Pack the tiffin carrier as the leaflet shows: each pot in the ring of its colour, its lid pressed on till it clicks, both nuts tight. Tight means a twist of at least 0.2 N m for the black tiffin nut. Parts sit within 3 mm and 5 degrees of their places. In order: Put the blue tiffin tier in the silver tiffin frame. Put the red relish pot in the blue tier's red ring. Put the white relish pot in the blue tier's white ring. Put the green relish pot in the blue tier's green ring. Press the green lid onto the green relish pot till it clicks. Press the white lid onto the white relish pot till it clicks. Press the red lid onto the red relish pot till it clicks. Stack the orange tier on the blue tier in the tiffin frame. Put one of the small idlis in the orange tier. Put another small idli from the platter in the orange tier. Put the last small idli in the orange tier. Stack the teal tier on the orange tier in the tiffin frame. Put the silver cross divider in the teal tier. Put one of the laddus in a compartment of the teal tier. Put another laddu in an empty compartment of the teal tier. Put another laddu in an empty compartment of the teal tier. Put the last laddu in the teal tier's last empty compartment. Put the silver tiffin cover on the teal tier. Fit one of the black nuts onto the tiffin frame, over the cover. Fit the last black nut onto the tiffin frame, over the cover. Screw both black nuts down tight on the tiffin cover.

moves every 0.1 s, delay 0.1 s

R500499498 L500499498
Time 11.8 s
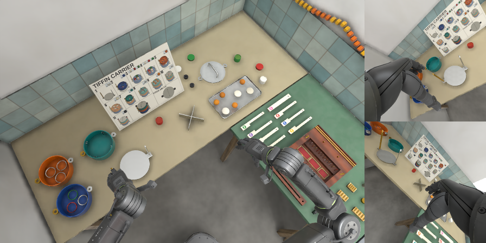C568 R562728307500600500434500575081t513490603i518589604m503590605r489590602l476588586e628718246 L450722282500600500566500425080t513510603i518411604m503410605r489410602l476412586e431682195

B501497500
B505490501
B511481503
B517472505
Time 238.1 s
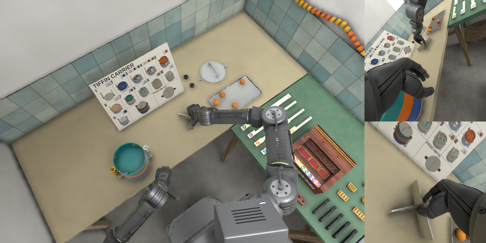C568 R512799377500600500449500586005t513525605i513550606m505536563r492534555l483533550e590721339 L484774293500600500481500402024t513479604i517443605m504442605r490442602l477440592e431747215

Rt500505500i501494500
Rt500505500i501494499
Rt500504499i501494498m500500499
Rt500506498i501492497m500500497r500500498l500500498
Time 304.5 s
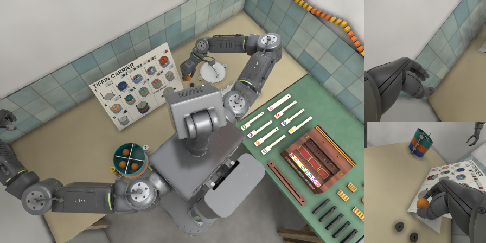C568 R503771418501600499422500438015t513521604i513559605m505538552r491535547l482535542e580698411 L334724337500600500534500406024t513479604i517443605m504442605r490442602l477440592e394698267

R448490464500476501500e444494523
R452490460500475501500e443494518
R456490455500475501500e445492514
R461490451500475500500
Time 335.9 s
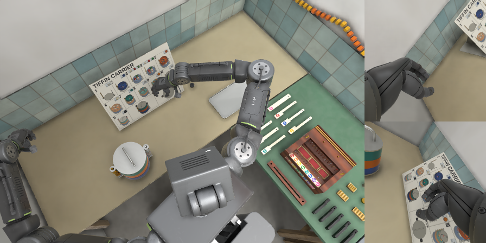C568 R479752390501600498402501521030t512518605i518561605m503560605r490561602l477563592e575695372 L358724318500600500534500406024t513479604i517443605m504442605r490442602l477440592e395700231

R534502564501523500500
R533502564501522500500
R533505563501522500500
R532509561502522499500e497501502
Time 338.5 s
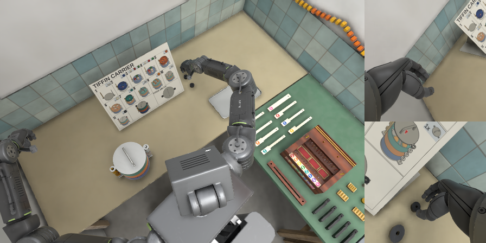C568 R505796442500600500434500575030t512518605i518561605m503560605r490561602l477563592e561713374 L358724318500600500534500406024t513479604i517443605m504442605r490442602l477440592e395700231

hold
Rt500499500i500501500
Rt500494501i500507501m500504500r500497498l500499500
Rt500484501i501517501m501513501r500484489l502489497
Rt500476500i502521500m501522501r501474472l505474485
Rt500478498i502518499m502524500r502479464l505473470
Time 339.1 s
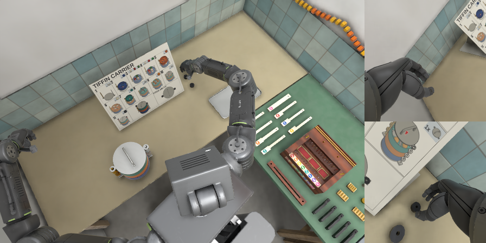C568 R505796442500600500434500575051t512508606i518574607m504569606r490549595l478555590e561713374 L358724318500600500534500406024t513479604i517443605m504442605r490442602l477440592e395700231

Ri501512498m501516499r501491467l502484466
Rl501495477
Rr500500493l500500489
hold
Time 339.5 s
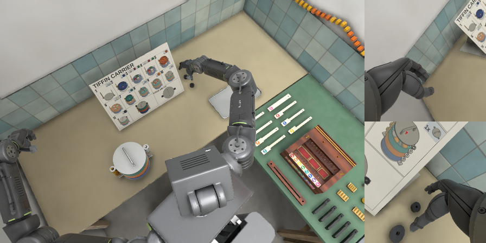C568 R505796442500600500434500575081t512490603i520589604m505589606r491534557l482532554e561713374 L358724318500600500534500406024t513479604i517443605m504442605r490442602l477440592e395700231

Rr500500499l500501498
Rt500504501i500497501m500499500
Rt500510501i500490501m500494499
Rt500515501i500485501m500489500
Rt500512500i500487500m500488500
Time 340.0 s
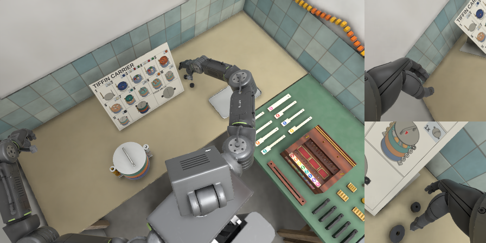C568 R505796442500600500434500575074t512497605i520582605m505585605r491534556l482533551e561713374 L358724318500600500534500406024t513479604i517443605m504442605r490442602l477440592e395700231

Rt500510500i500489500m500488500
Rt500505500i500495500m500488500
Rt500506500i500495500m500495500
Ri500496500m500495500
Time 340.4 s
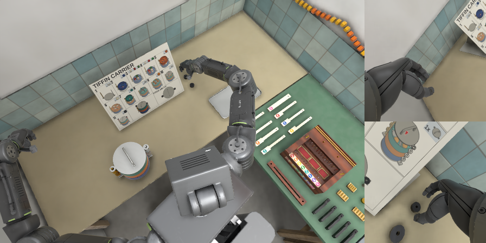C568 R505796442500600500434500575048t512509605i520569605m505570605r491534556l482533551e561713374 L358724318500600500534500406024t513479604i517443605m504442605r490442602l477440592e395700231

Rt501504500i500498500m500499500l501500499
Rt500499500
Rt500503500i500498500m500498500
R500505499t501510499i500494500m500494499r500500498l500500498
R499513499t500500499i501500500m500499500r501500500l500499500
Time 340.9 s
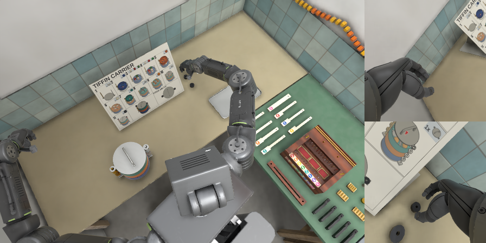C568 R505796442500600500434500575040t513513605i520565605m505567605r491534555l482533550e561714374 L358724318500600500534500406024t513479604i517443605m504442605r490442602l477440592e395700231

R499519498t500497500i500502500m501500500r500500501l500500501
R500520499m500502500r500500501l500500501
R500516499501500499500
hold
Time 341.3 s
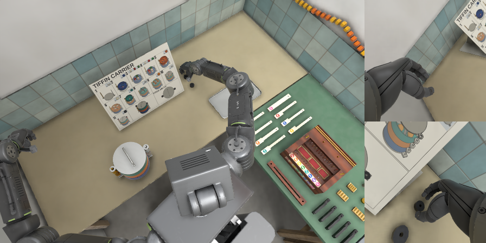C568 R505802442500600499434500575040t513513604i520566605m505566605r492534555l482533550e558718374 L358724319500600500534500406024t513479604i517443605m504442605r490442602l477440592e395700231

R500503498
R501500498500500500500
hold
hold
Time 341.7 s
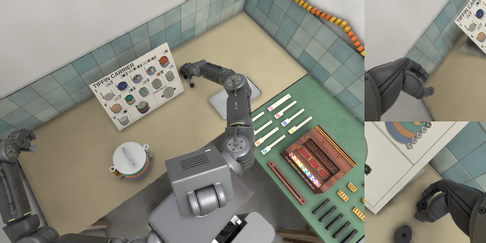C568 R505803442500600500434500575041t513513604i520566605m505566605r492534555l482533550e557719374 L358724318500600500534500406024t513479604i517443605m504442605r490442602l477440592e395700231

hold
Rt500505500i500496500m500496500
Rt500506500i500495500m500495500
Ri500495500
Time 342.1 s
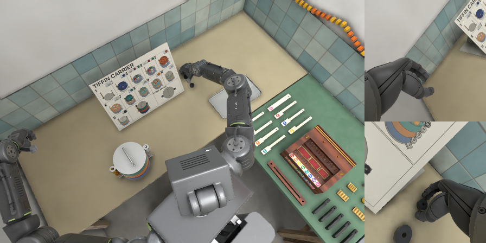C568 R505803442500600500434500575034t513516605i520563605m505563605r492534555l482533550e557719374 L358724318500600500534500406024t513479604i517443605m504442605r490442602l477440592e395700231

Rt500505500i500495500m500495500
Rt500504500i500495500m500496500
Rt500504500i500495500m500496500
Rt500504500i500495500m500496500
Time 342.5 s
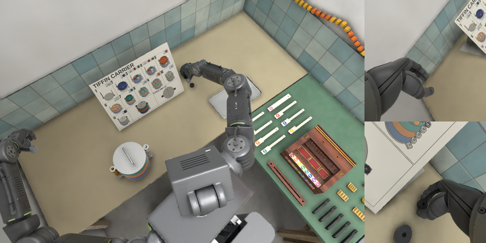C568 R505803442500600500434500575024t513521605i520557606m505558605r492534555l482533550e557719374 L358724318500600500534500406024t513479604i517443605m504442605r490442602l477440592e395700231

Rt500500499m500495500
Rt500502500i500498500m501500500
Rt501507498i500497499m500499499r500500499l500500499
Rt501513497i500496498m500498498r500500498l500500498
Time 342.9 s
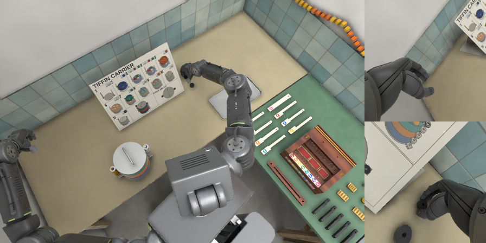C568 R505803442500600500434500575022t513521605i520555606m505556605r492534555l482533550e557719374 L358724318500600500534500406024t513479604i517443605m504442605r490442602l477440592e395700231

Rt501514496i499494498m500495498r500500497l501500498
R500497498t501512497l501500498
R500492499r500500498l501501498
R500483499i499493498r500500498e503486503
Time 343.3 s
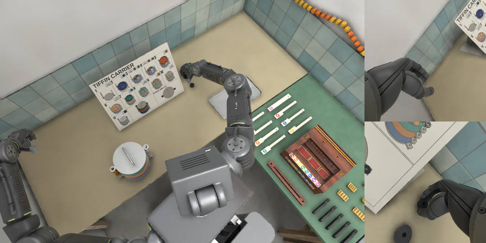C568 R505803442500600500434500575020t513523604i520555605m505556605r492533552l483533547e557719374 L358724319500600500534500406024t513479604i517443605m504442605r490442602l477440592e395700231

R500469499r500500498l500500498
R500454498
R501441497r500500498l500500498
R500432495500499500500
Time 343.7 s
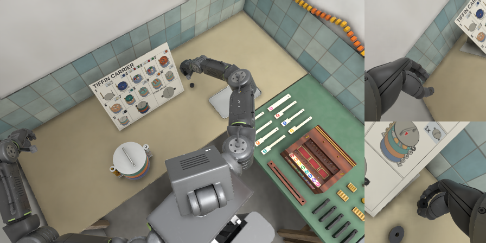C568 R505791442500600500434500575020t512523604i520555605m505556605r492533550l482533545e562710375 L358724319500600500534500406024t513479604i517443605m504442605r490442602l477440592e395700231

R497428491500498500500
R492429484500496500500t502511497r500501498l500501499e524470496
R486433474500494500500
R480440464499491500500
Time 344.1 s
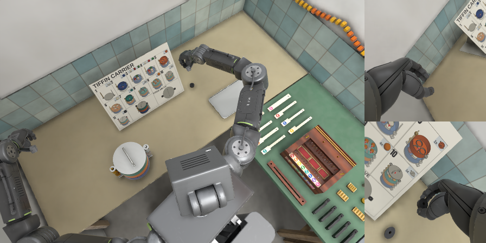C568 R503768438500600501432500573020t513523604i520555605m505556605r492534548l482534544e572699374 L358724318500600500534500406024t513479604i517443605m504442605r490442602l477440592e395700231

R474451454499489500500
R470462446499487500500r499501499l500501499
R467474441500485500500
R464484437500484500500
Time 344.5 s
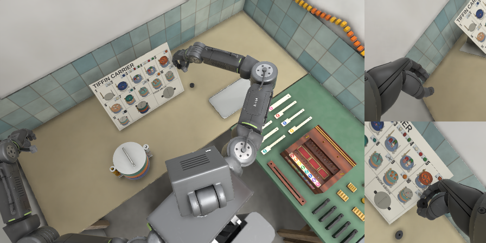C568 R494755422500600501423500563020t513523604i520555605m505556605r491535547l482535543e576696372 L358724318500600500534500406024t513479604i517443605m504442605r490442602l477440592e395700231

R463492435499483500500e494495502
R463496435499483500500e487495505
R463498434499483500500e484494506
R463498434499484500500
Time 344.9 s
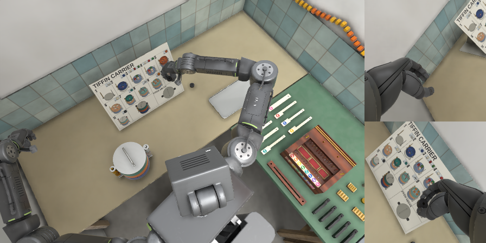C568 R482753402500600501412500548020t513523604i520555605m505556605r491535547l482536543e574694373 L358724318500600500534500406024t513479604i517443605m504442605r490442602l477440592e395700231

R463498434499484500500
R463498434499484500500
R463499434500483500500
R463499435500483500500e463497509
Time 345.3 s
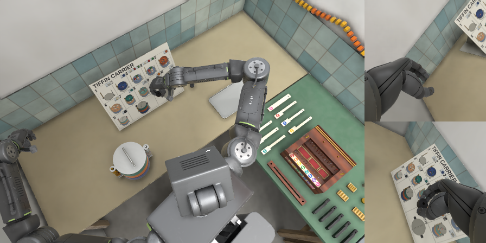C568 R470752381501600501405500532020t513523604i520555605m505556605r491535547l482536543e566694375 L358724318500600500534500406024t513479604i517443605m504442605r490442602l477440592e395700231

R463499435499484501500e459496508
R464498435499484501500e455496506
R464499435499484501500e452497504
R464498435500484500500
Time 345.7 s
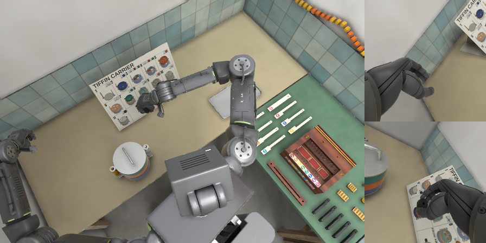C568 R457752360500600500401500514020t513523604i520555605m505556605r491535547l482536543e551692377 L358724318500600500534500406024t513479604i517443605m504442605r490442602l477440592e395700231

R464498436500484500500
R464498436500484500500
R464499436499484501500e441500491
R464498436499484501500e439499486
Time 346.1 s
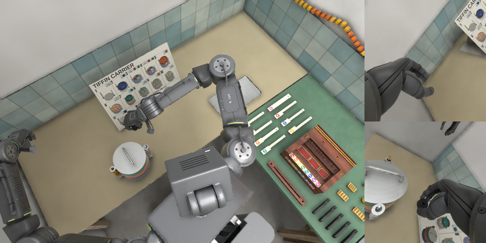C568 R445752339501600501400501496020t513523604i520555605m505556605r491535547l482536543e533692376 L358724318500600500534500406024t513479604i517443605m504442605r490442602l477440592e395700231

R464498435499484501500e439499482
R465499436500484501500
R465498436500484501500
R466501439500485501500
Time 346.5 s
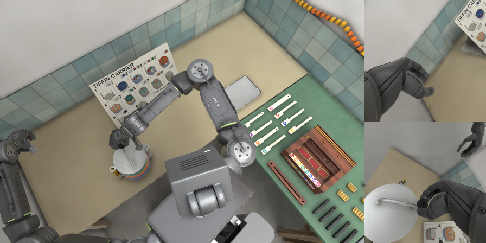C568 R433752318500600501403501478020t513523604i520555605m505556605r491535547l482536543e513692370 L358724318500600500534500406024t513479604i517443605m504442605r490442602l477440592e395700231

R470507445499486501500
R476514456499489501500e462510475
R485520472499493501500e474513482
R493522486
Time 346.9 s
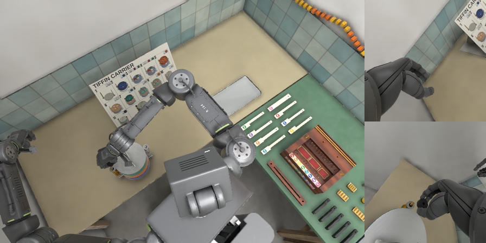C568 R424755303500600500406500465020t513523604i520555605m505556605r491535547l482536543e499695361 L358724318500600500534500406024t513479604i517443605m504442605r490442602l477440592e395700231

R499516495
hold
hold
hold
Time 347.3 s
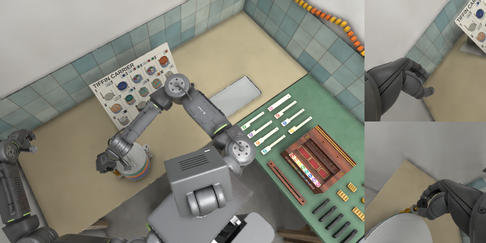C568 R423759301500600500407500464020t513523604i520555605m505556605r491535547l482536543e498697360 L358724318500600500534500406024t513479604i517443605m504442605r490442602l477440592e395700231

hold
hold
Rt503511497r500501500
R502500502
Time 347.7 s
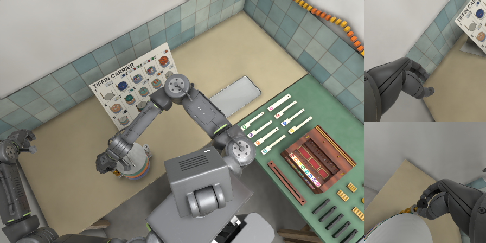C568 R423759301500600500407500464020t513523604i520555605m505556605r491535547l482536543e498697360 L358724318500600500534500406024t513479604i517443605m504442605r490442602l477440592e395700231

R503500502
hold
hold
hold
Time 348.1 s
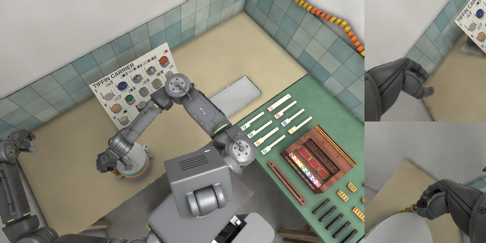C568 R424760302500600500407500464020t515523604i520555605m505556605r491536547l482536543e499697361 L358724318500600500534500406024t513479604i517443605m504442605r490442602l477440592e395700231

Rt500511497
hold
hold
R502502501501500500500
R502505502501500499500
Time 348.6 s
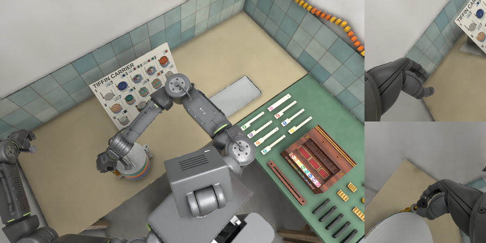C568 R424760302500600500407500464020t514523604i520555605m505556605r491536547l482536543e499698361 L358724318500600500534500406024t513479604i517443605m504442605r490442602l477440592e395700231

R502507501
R502507501
R501508500
R501508500
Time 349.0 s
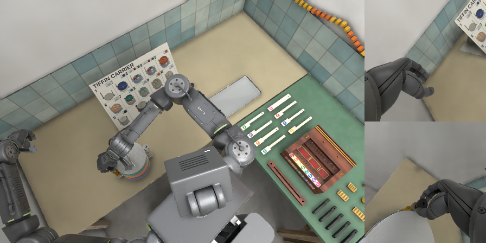C568 R424762302501600500407501464020t514523604i520555605m505556605r491536547l482536543e498699361 L358724318500600500534500406024t513479604i517443605m504442605r490442602l477440592e395700231

R502508500
R502507500
hold
hold
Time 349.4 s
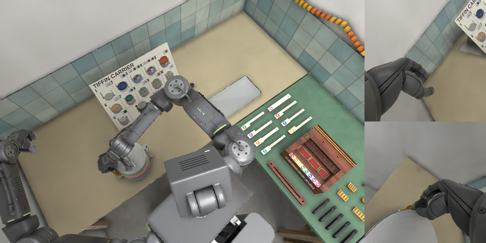C568 R424765302501600501407501464020t514523604i520555605m505556605r491536547l482536543e498701360 L358724318500600500534500406024t513479604i517443605m504442605r490442602l477440592e395700231

hold
Rt500508498i499495499m500496499
Rt500503500i500498500m500499500
Rt500499500i500501500m500501500
Rt500499500i500501500m500501500
Rt500498500i500502500m500502500
Rt500497500i500502500m500502500
Rt500494500i500506500m500506500r500499501l500499501
